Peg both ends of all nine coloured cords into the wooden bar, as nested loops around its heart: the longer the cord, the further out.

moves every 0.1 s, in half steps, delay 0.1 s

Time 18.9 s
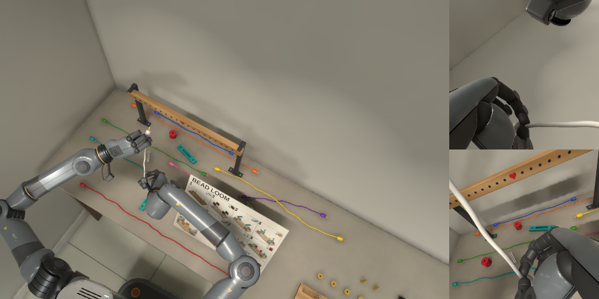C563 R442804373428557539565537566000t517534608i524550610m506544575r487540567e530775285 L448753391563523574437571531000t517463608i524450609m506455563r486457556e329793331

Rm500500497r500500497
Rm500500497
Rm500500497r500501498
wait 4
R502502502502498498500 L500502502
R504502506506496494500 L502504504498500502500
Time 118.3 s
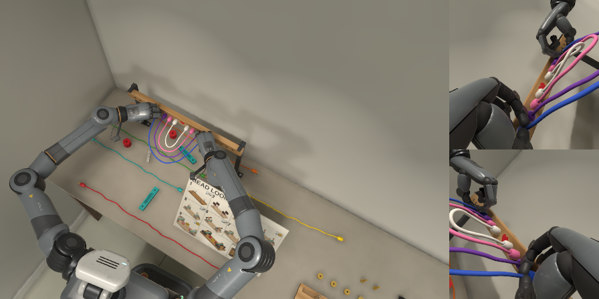C563 R493798414489581558475441577000t518537607i524549608m506545563r486543557e535741293 L447796439553573543419559499000t517467607i524452608m506456570r487459562e345786358

R522502526
R522502522 L510514527
hold
hold
R511502507 L503508512
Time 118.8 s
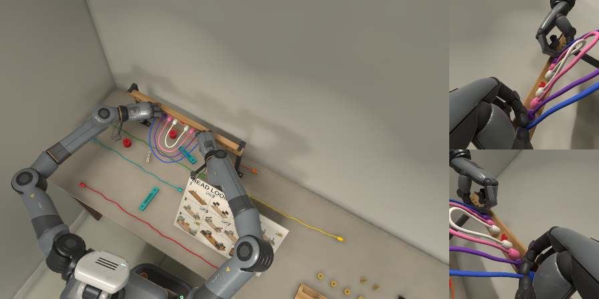C563 R493798414488580558474441576000t518536607i524548608m506545563r486543557e534741294 L448796440553573544419559499000t517467607i524452607m506456570r487459562e346787359

R500500496 L498502498
R498500496 L498500496
R498500496 L498500496
hold
R498498498i499488491 L498500500
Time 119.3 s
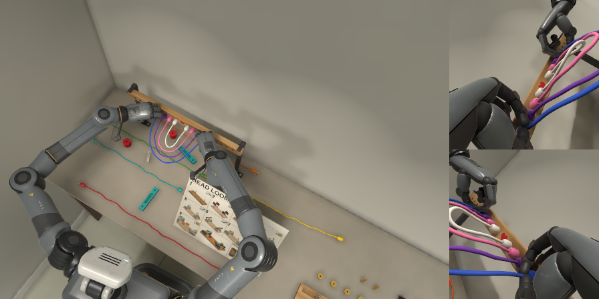C563 R493798414489580558476441577000t518538607i524550609m506545563r486543557e536741292 L448796440553573544419559499000t517466608i524451608m506456570r487459562e344785357

hold
R498498498 Lm500500499
Rt501509495i499493494m500499503r500499502 L498498498t501497499i500500499m500500501r500500501
Rt500499498i500504498m500498507r500498506 Lt501501499i501492500m500500503r500501503
Rt500493500i501512500m500500507r500499507 Lt500504500i501487501m500500505r500501504
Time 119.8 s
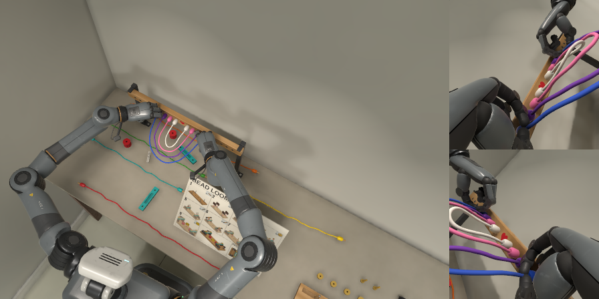C563 R493798414489581558476441577000t517538607i524550608m506544565r487542558e536741292 L448796440553573543419559499000t517465608i524450608m506456571r487459563e344785357

Rt500491501i501512501m500500506r500499506 Lt500505500i501488501
Rt501492501i501510501m500500506r500499505 L500498498
Rt500496501i500503501m500500504 Lt500501500i500498500
R504500500t500499500 L504500500
Rt500501500i500499500
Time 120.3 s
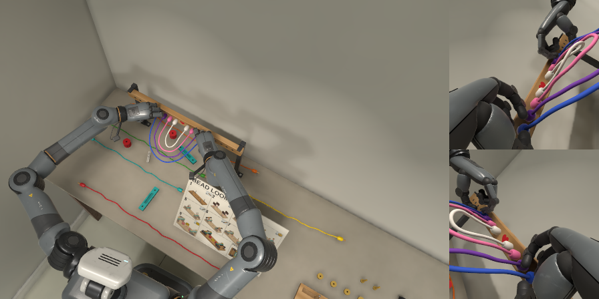C563 R493798413489580558475441577008t517529608i525563609m506544575r487540567e536741292 L447796439553573544419559499007t517470608i525437609m506456575r487460566e344785357

hold
R500496496 L498496500
R502492494 L492492501
R503488490502500500500 L486490501
R501482486506502500500 L474496502504498500500
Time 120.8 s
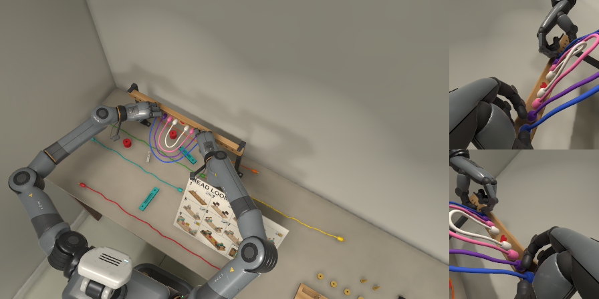C563 R493796413489580559475441577007t517530608i525563609m506544575r487540567e536740291 L447795439553573544419559499006t517470608i525437609m506456575r487460566e344785357

R495480482508504499500 L460508505508494497500
R480482477512506499500 L446530508510488495500
R466484471514508499500e535540485 L435552513512482493500
R451492458512514501500e523532492 L433568515513476493500
R438502447508516501500e510520501 L435576515516472495500
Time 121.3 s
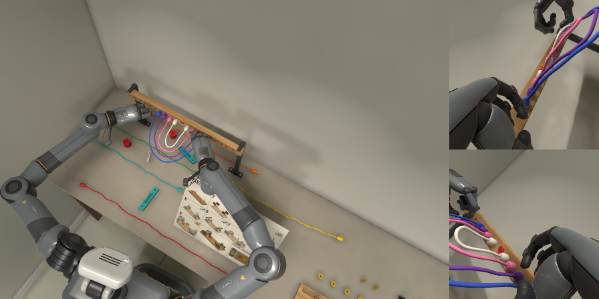C563 R489792406493574567480433572007t517530608i525563609m506544575r487540567e544747287 L433803442550567555422562495006t517470608i525437609m506456575r487460566e336789350

R431516435502518500500e495506514 L441574513516468495500
R428528429496522498500 L451570510512464495500
R432540427490522497500 L459566509510462497500
R438554429484522497500 L464560507510462499500
R449566434478524496500 L468552504508462501500
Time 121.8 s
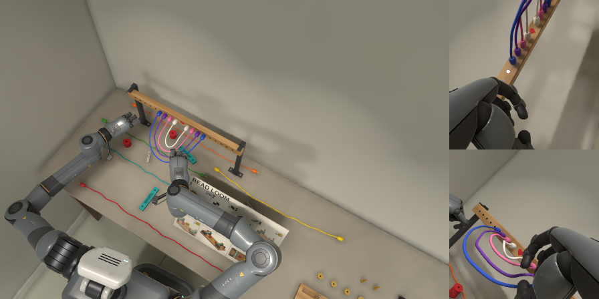C563 R470798388506576565493435576007t517530608i525563609m506544575r487540567e542748291 L418821446531557576429567478006t517470608i525437609m506456575r487460566e332813337

R457574441476524496500 L472544504506462502500
R469578456475522494500 L468540502502462504500e522552470
R480578471475522494500 L464538499498464506500e512532477
R489574489475520494500 L456532495496464506500e499512482
R494570502477516494500 L449532494490464507500e489496489
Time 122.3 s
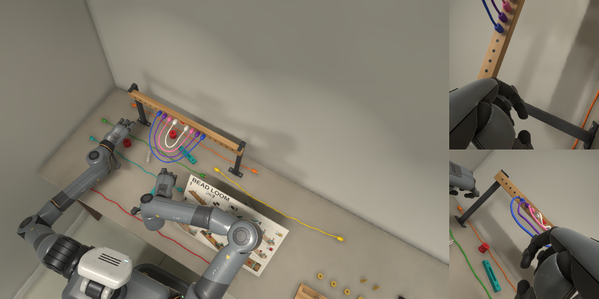C563 R462819375521587544509453588007t517530608i525563609m506544575r487540567e529751307 L407833447500556583438565456006t517470608i525437609m506456575r487460566e338831327

R499562514479514494500 L446528496487466509500
R505556518481514493500 L442530497483468509500
R508550519484514495500 L438526497479470508500
R508546519482512497500 L438524499477470508500
R509544517482512497500 L438522499475472508500
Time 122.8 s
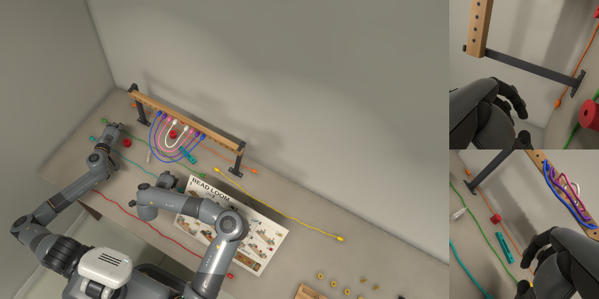C563 R463836379531592524520469593007t517530608i525563609m506544575r487540567e520759316 L390841445472567569452552430006t517470608i525437609m506456575r487460566e334826326

R511540517484510497500 L438522501473474508500
R513538515482510497500 L436520501470476506500
R513534513482510499500 L436518501468480506500
R511530511484508499500 L442514502470484504500e492462521
R511524509486506499500 L452512502474486504500e493468517
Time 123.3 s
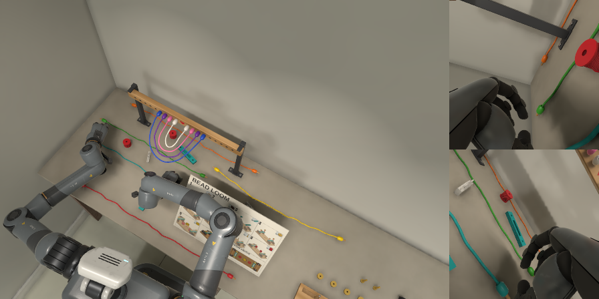C563 R466846382534594504529485595007t517530608i525563609m506544575r487540567e516767320 L371848444455580540467527410006t517470608i525437609m506456575r487460566e331818330

R506518506490504501500 L466508499482490503500
R504510504494502500500 L478504500488496501500
L490500501494498500500
hold
hold
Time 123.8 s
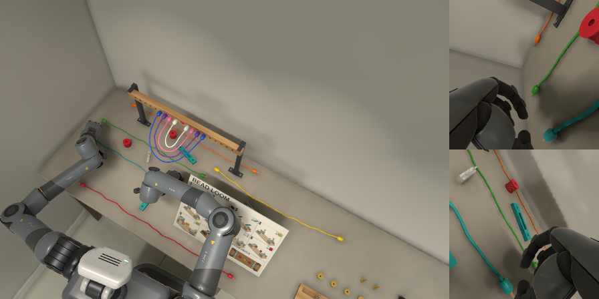C563 R468850383534594497531492595007t517530608i525563609m506544575r487540567e515770321 L364850444452583527472515405006t517470608i525437609m506456575r487460566e330812333

hold
R502512502 L500512498
R504526506500498500500 L498526498500502500500
R507542508 L498544500
R507550508500496500500 L498552500500502498500
R504546506 L500546498
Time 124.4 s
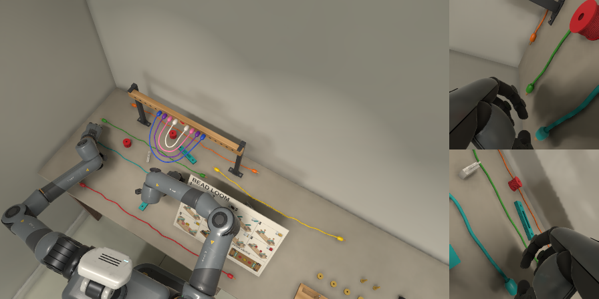C563 R468855384534594497530492595007t517530608i525563609m506544575r487540567e514773321 L364855444452583527471514405006t517470608i525437609m506456575r487460566e331815333

R502534502 L500534498500502500500
R500522500 L502522498
R502514500 L500512500
hold
L500506500500500500500
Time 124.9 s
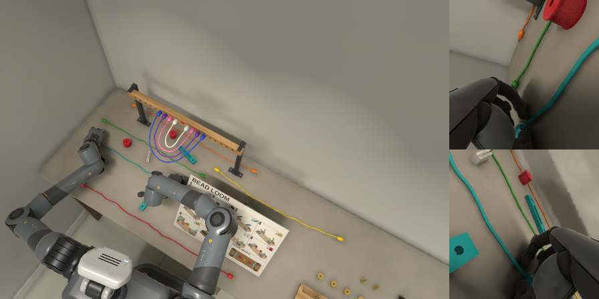C563 R469864385534594498529492595007t517530608i525563609m506544575r487540567e513777322 L364863444453583528470515406006t517470608i525438609m506456575r487460566e332819331

Rt501502499i500498499r500500499
Rt501505498i500494498m500500497r500500497
Rt501509496i499491496 Lt501497500i500502500
Rt501511495i499489495m500500497r500500497 L500504498t501495500i500504500
Rt501509497m500500497r500500497 L500502498
Rt500506499i499495499m500500497r500500497 Lt500497500i500504500
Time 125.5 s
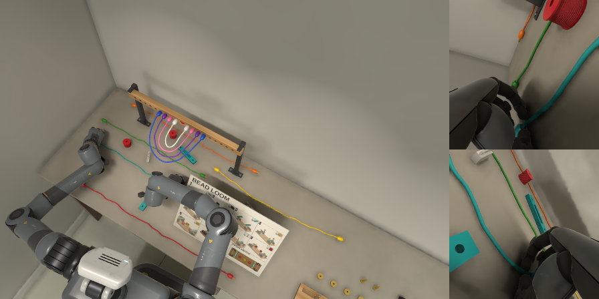C563 R469864385534594498529492595000t518536605i525556606m506544572r487540564e513777322 L364863444453583528470515406004t517468607i525439608m506456575r487460566e332819331

Rt500502501i500498501m500500497r500500497 Lt500500499i500501499
Rm500500497r500500497 Lt501495497i500505497m500500497r500500498
Rt500503500i500497500m500500497 Lt501490495i499509495r500500497
R500500500t500504499i500496499m500500497r500501498 Lt501493497i499506497m500500497
Rm500500497 Lt500497499i500502500m500500497r500500497
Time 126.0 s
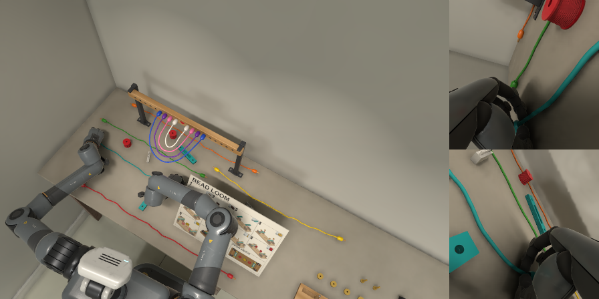C563 R469864385534594498529492595000t518538606i525554607m506544567r487540559e513777322 L364864444453584528470515406000t518462606i525445606m506456573r487460565e332819331

Rt500505498i500496498r500501499 Lm500500497r500500497
R500498500m500501498r500501499 L500496500i500502500m500500497r500500497
R500488500r500501499 L500488502i500503500m500500497r500500497
R498474500r500501499 L502476502t501497499m500500497
R498458498r500501499 L504460502t501496499i500503499m500500497r500499497
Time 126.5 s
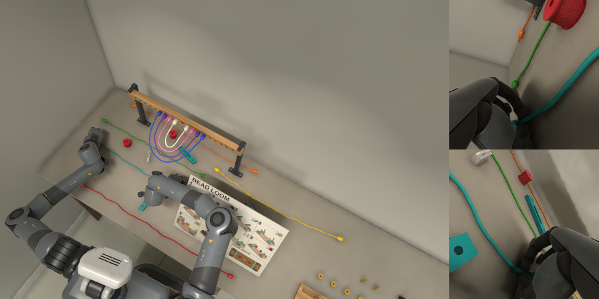C563 R469863385534594498529492595000t518538607i525554608m506545563r487542557e513777322 L364863444453584528470515406000t517462606i525446607m506456568r487460560e332818331

R496448496 L506450502i500504499m500500497
R494452496 L506454502e493474509
R496462498 L504462502m500499498r500499499
R498478498 L502480502t501495498
L502494500r500498499
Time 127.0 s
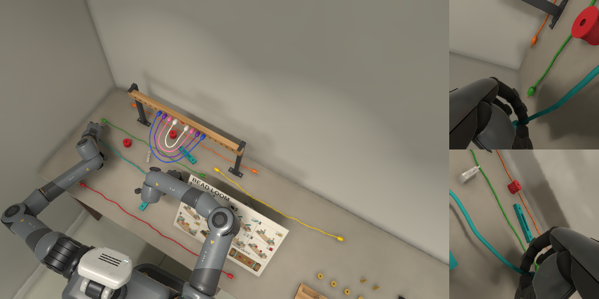C563 R468851384534594498529492595000t518538607i525554608m506545563r486543556e515770321 L365851444453583528470515406000t517462607i525446608m506456564r487459557e330813333

hold
hold
R498490494504498498500 L508492499500502498500
R495476486508496493500 L520484498498506498500
R492458477513494491500 L534466497498512496500
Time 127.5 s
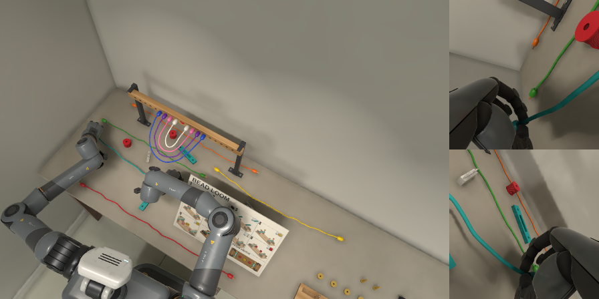C563 R467849384535594499528491595000t518538607i525554608m506545563r486543556e515769321 L366850444453584528470515406000t517462607i525446608m506455564r486457556e330813333

R490442469519490490500 L546448500495518492500
R485428465525486490500 L550428504495522490500
R483422465527482490500 L551416506495526490500t501494498i500505498
R486420473527478492500t500506498i499494498 L547414508495530488500t501495498i500504498
R491418483528476494500t500507497i499493497e522452468 L545414511495532486500
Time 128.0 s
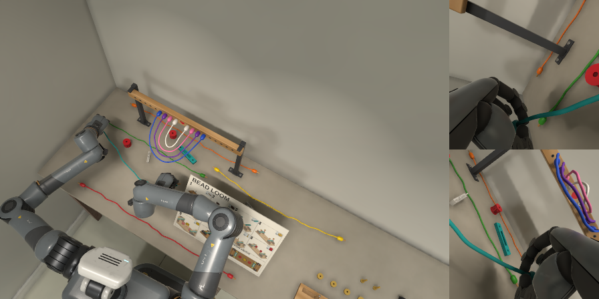C563 R464832377542588522516469594000t518538606i525554608m506545563r486543556e515756317 L379835445464588532454514412000t517462607i525446608m506455564r486457556e330806337

R497418490526474498500t500505498i500495498 L547418506497532486500t501493497i500506497
R504416498522472500500t500506497i500495497 L550426502499534486500t501492496i499507496
R513418507520470502500t500506498i500495498 L554436496499534486500t501491496i499508496
R519420517518468505500t500506497i500495497 L556444492499534484500t501490495i499509495
R528428524517468507500t500508496i499493496 L561454487501534484500t502488494i499510494
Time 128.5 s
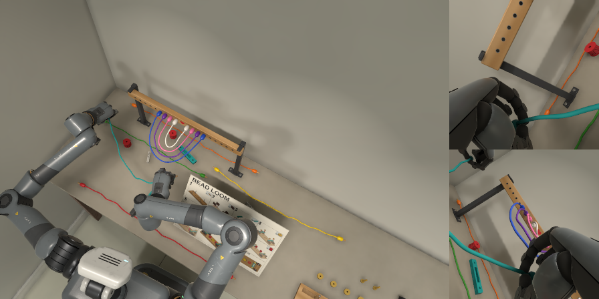C563 R464809376533579552492448585000t518538607i525554608m506545563r486543556e526743304 L393814447486592538431519430000t517461607i525446608m506455564r486457556e331797342

R537436531513468507500t500509495i499492495 L565462483501534484500t502490495i499509495
R545446539509470509500t501511495i499491495 L565470481501534484500t501491496i499508496
R552458544507470510500t501512494i499490494 L565474483501534484500t501493497i499507497
R558472550503470508500t501513493i499488493 L565476483501536484500t501496498i500504498
R562486553499472508500 L563478485503536484500
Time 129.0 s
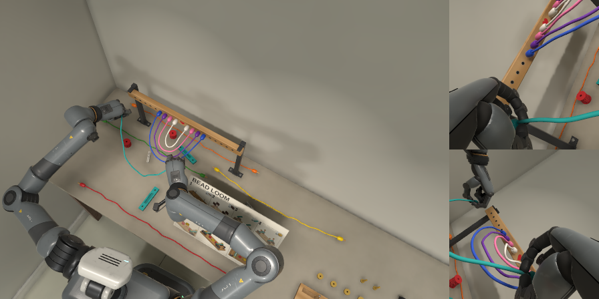C563 R473792386511573567472438573000t518539607i525553608m506545563r486543556e543743285 L411804442513591539416531456000t517461606i525446608m506455564r486457556e335799347

R564500555495474510500 L559480487503534484500t501494498i499505498
R562510555489474509500 L557480490503534484500t501495498
R554514550485476509500 L556480492503532484500
R548510544483478507500e414416533 L550482494503530482500t501494497
R539504533480482506500e409428539 L544484495503528484500t501495498
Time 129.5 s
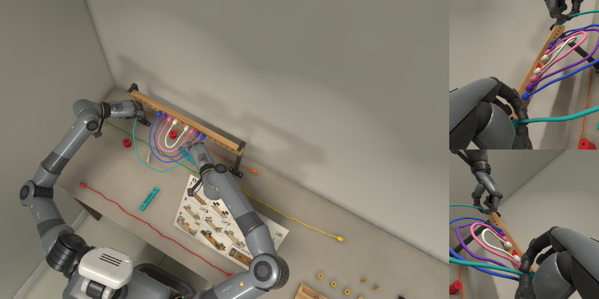C563 R489793400489579561459441569000t518539607i524553608m506545563r486543556e541738281 L429798438538586533412545486000t517461607i525446608m506455564r486457556e345805354

R528506520478486502500e421454538 L538486493505526486500
R517504513484492501500e444476528 L530490494503518490500
R510502505488496501500e465488519 L520494496502510494500
Rt501512494i499490494 L510496497
Rt500507497i499493497 L502498500500502498500
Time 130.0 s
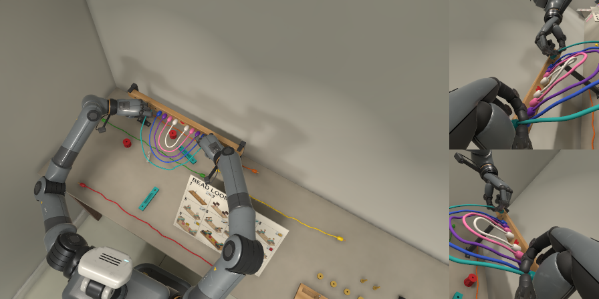C563 R495795405480587546452451572000t518539607i524553608m506545563r486543556e523727290 L439795437554580526416555505000t517461607i525446608m506455564r486457556e354808359

Rt500505498i500495498
hold
Rt500506497
hold
hold
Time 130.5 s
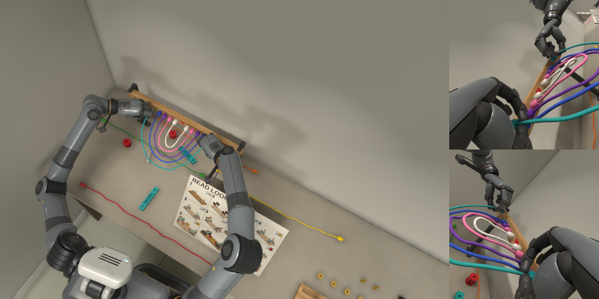C563 R495795405480587545452451573000t518538607i524553609m506545563r486543556e523727290 L439794437555580525417555506000t517461607i525446608m506455564r486457556e355808360

R500502500500498500500 L500502498494500500500
R500504500 L500506500488500499500
R500508502502500498500 L500512502480500496500
R500510502 L502516502476500496500
R498508500502500500500 L502514502478500496500
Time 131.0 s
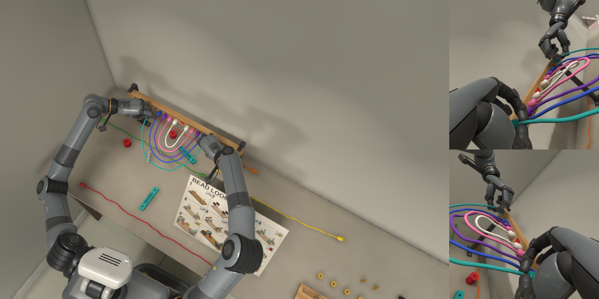C563 R495796405480587546451451572000t518538607i524553609m506545563r486543556e523727290 L439796437556581516418557499000t517461607i525446608m506455564r486457556e356808360

R498504500502498500500 L502510500484502497500
hold
hold
hold
R500504500 L500504500500498496500
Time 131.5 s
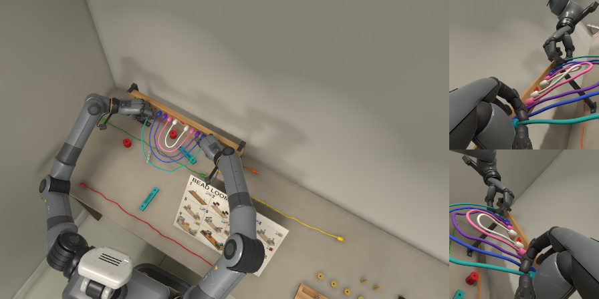C563 R495797405480586546450450571000t518538607i524553609m506545563r486543556e524728290 L440798437558581508419558495000t517461607i525446608m506455564r486457556e357808361

R502508500 L502510502497496492500
R502510504 L504512504497494490500
R502510506 L504510504499496490500
R504506506 L504506506500498494500
R505502508 L505502508
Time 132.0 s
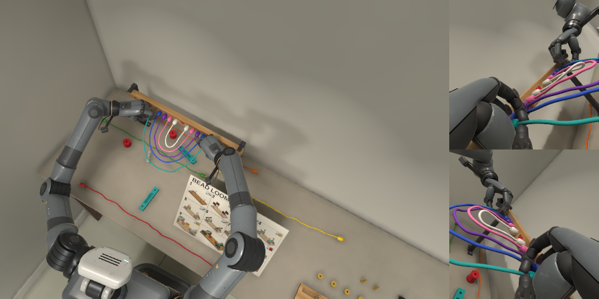C563 R496799406480586546450450571000t518538607i524553609m506545563r486543556e525730292 L441800438563577509423564491000t517461607i525446608m506455564r486457556e357812360

R505498508 L505498510
R505498508 L505496510
R506496506502502498500 L503496508502498498500
R506494506504504498500 L503494508504498498500
R506494506510506495500 L503494508506496498500t501494497
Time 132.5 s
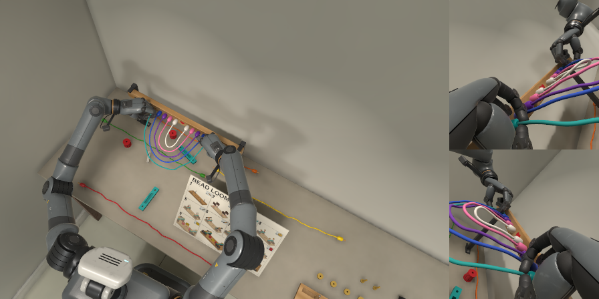C563 R497799408481586547451450571000t518538607i524553609m506545563r486543556e525731293 L442800440564576510424565491000t517461607i525447608m506455564r486457556e359812361

R507498508513508493500t500507497i499494497 L505498510510494495500t501492496i499507496
R507500510513506493500t500509496i499493496 L505500510510492495500t502491496
R507500510510504493500t501510495i500492495 L503502510506494496500t502490495i499509495e492504495
Rt501512494i499490494 Lt502488494i499510494
R504500506502502500500t501513493i499489493 Lt502487494i499511494
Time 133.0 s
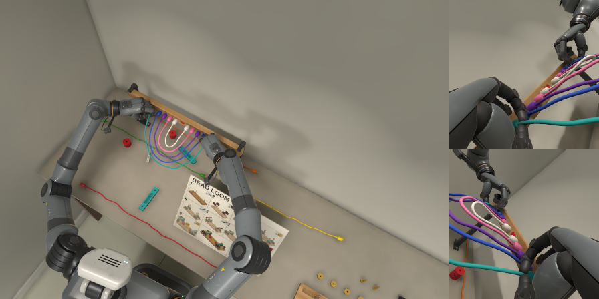C563 R498798409488582556451446569000t518538608i524553609m506545563r486543556e530733291 L442799441566573518427568492000t517461606i524447608m506455564r486457556e358813359

Rt501514492i499488492
hold
Li499511493
L502502506
hold
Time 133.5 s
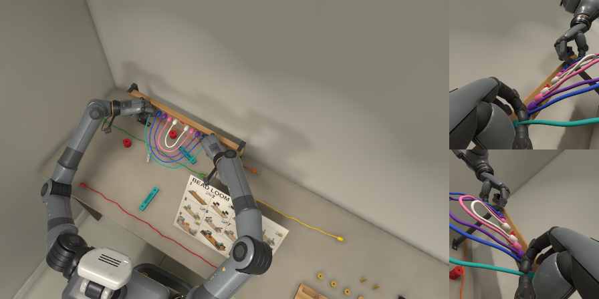C563 R498798409489582556452446569000t518538608i524553609m506545563r486543556e531734290 L442799441566573518427568492000t517461606i524447608m506455564r486457556e358813359

R507498508 L505502508
R511498515 L509502515
R516500523 L512502523
R522500526 L514504529
R524500528 L514506531i499510494
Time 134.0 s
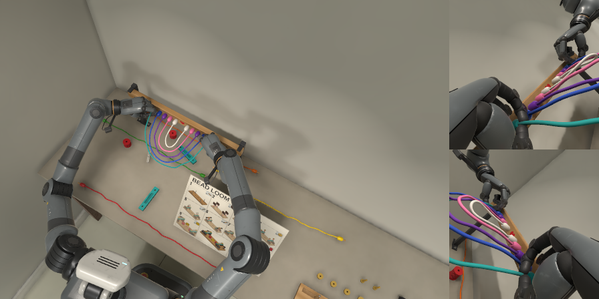C563 R499798410488582556451446569000t518537607i524552608m506545563r486543556e530734292 L443799442566573517427568492000t517462606i524448607m506455564r486457556e360813360

R518502527 L512506531
R518502525 L512506531500498500500
hold
hold
R507500510 L503504514
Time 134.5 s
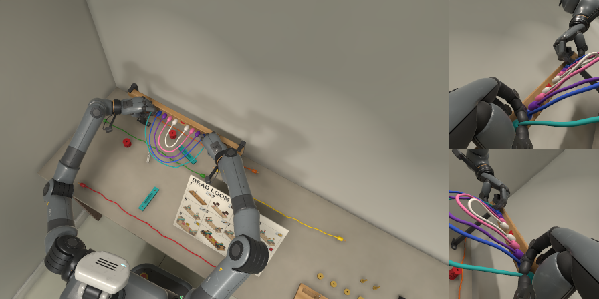C563 R499798411488582556451446568000t519537607i524551608m506545563r486543556e529735293 L443799442566573518427568493000t517463606i524449606m506455564r486457556e361813361

R498500498 L496502498
R496500496 L496502496
R496500496 L498500498
Rt501513494i499491494
R496498500t501514493i499489493 L500500502
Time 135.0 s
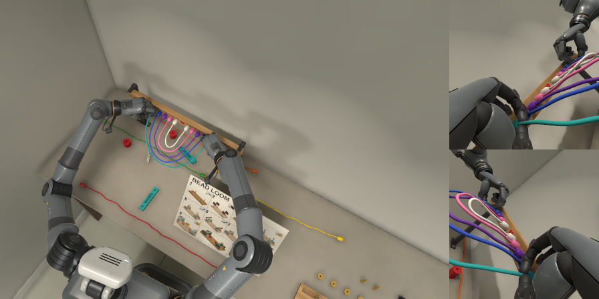C563 R499798410489582556452446569000t518538608i524552608m506545563r486543556e531734291 L443799442566573518427568492000t517462606i524448607m506455564r486457556e358814360

Rt501515492i499489492 L498500502
Ri499488492
hold
R498498500 L500500504
R500498506 L505502512
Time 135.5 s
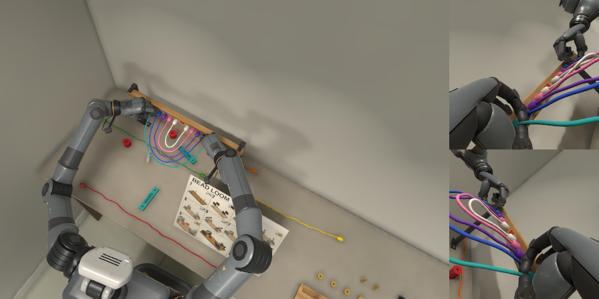C563 R499798410489582556452446569000t518538608i524552609m506545563r486543556e530734291 L442799442566573518427568492000t517461606i524448607m506455564r486457556e358814359

R505498508 L508502519
L506504526
R505500508 L508504529
L506500528
Rt501516491 L506500526
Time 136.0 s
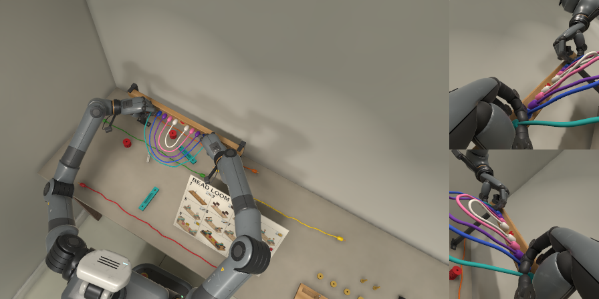C563 R499798410489582557452446569000t518538608i524552609m506545563r486543556e530734292 L443799442566573518427568493000t517462606i524449606m506455564r486457556e360813361

R503502508i499488491 L510500525
L510500523
L512500523
L514502523
R505502510 L512506523
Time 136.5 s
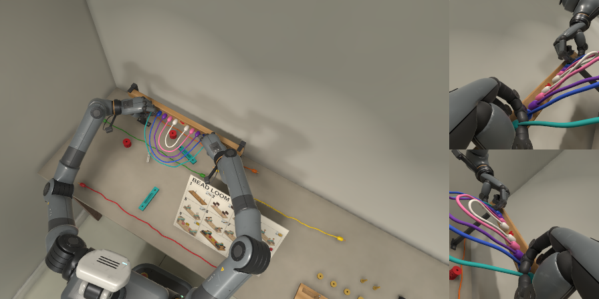C563 R499798410489582557452446569000t518538608i524552609m506545563r486543556e530734292 L443799442566573518427568493000t517463606i524450606m506455564r486457556e360813361

L512508523
L508508519
R505502510 L506510520
R503502510 L502510522
L502510522
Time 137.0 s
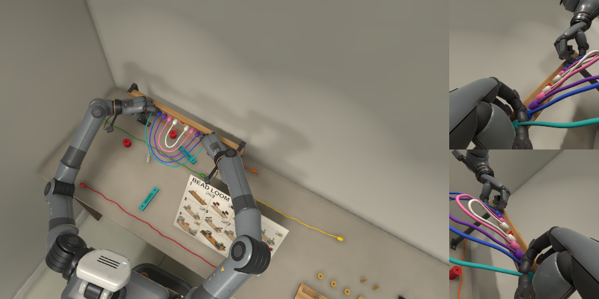C563 R499798410489582557452446569000t518538608i524552609m506545563r486543556e530734292 L444799443567572518428569493000t517463606i524450606m506455564r486457556e361813361

L502508524
L502506524
L504506522
R503502510 L504504522
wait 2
R500502504 L499502508
R498502500 L494500498
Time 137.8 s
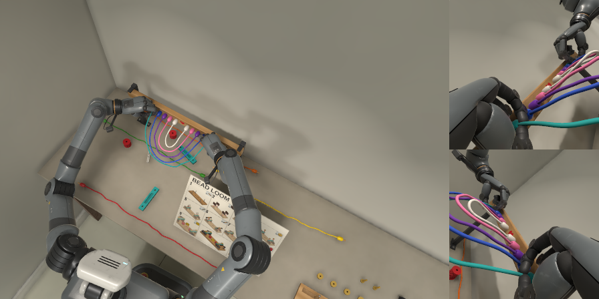C563 R499798410489582557452446569000t518538608i524552609m506545563r486543556e530734292 L444799443566572518427568493000t517463606i524449606m506455564r486457556e361813361

R496502498 L496500496
L498498498
hold
L498498500t502491496i500506496
Rt501515492i499488492
Rt501510494i500493494m500499503r500499502 Lt501495498i500503498m500500502r500501502
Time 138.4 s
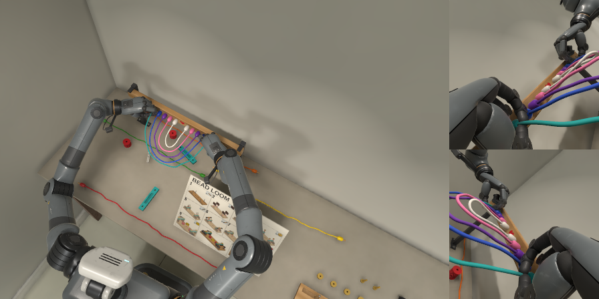C563 R499798410489582556452446569000t518538608i524552609m506545563r486543556e531734291 L443799442566573518427568492000t517461606i524448607m506455564r486457556e359814360

R498498498t499500498i500503498m500498507r500499505 Lt500503500i500496501m500500506r500501505
Rt499493499i501510500m500500506r500498509 Lt500508501i501491501m500501510r500503507
Rt499491500i501510500m500499508r500499508 Lt500509502i501490502r500501506
Rt500492500i501508501m500500506 Lt500507501i501491501m500500505r500501505
R502500498t500496501i500503501r500500502 L502500500t500503500i500497501m500500502r500500504
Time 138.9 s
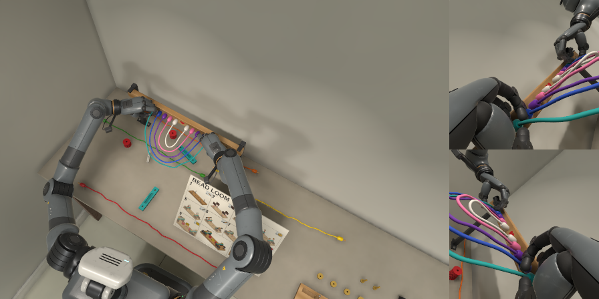C563 R498798410489582556452446569003t517533607i525560608m506544571r487540565e530734291 L442799442566573518427568492003t517467607i525440608m506456573r487459563e359814360

Rt500500501
Rt500501500i500499500 Li500501500
L500498498
R502496498 L498496498i500501500
R502492494 L492494499
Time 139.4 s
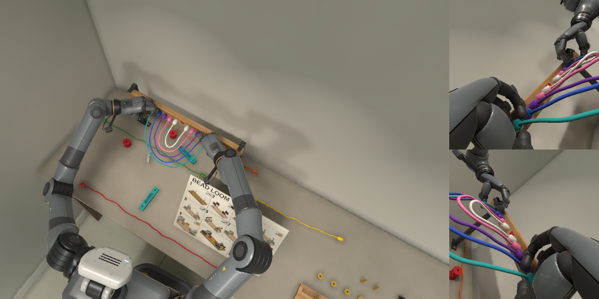C563 R498798410489582556452446569007t517530608i525563609m506544575r487540567e531734290 L443799442566573518427568492008t517470607i525437609m506456575r487459567e359814360

R501486490 L486490497500498502500e486490495
R499480486502500504500 L472492498500494504500e475490490
R495474484505502508500 L460500499502488506500e465494483
R491474487507504510500 L448516502503480512500
R487476491509504513500 L442528506503474516500
